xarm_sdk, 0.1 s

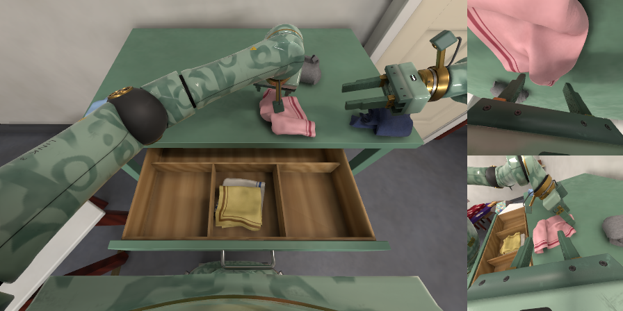R 544 -273 892, 16 92 -35, 99 -17 0, 49. L 664 -121 812, 52 -14 -84, 24 97 0, 76. Base. Head 0 60. Camera 213 0 1186, 50 0 -87, 0 -100 0
right.set_servo_cartesian([544.1, -273.2, 892.4, -179.9, -69.4, 80.2])
right.set_gripper_position(379)
left.set_servo_cartesian([663.7, -121.5, 812.0, -179.7, 32.8, 166.1])
left.set_gripper_position(587)
base.move(0.0, 0.0, 0.0)
head.move(0.1, 60.0)

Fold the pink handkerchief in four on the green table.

right.set_servo_cartesian([544.0, -273.2, 892.4, -179.9, -69.4, 80.2])
left.set_servo_cartesian([668.5, -123.5, 802.8, -179.7, 32.9, 166.1])
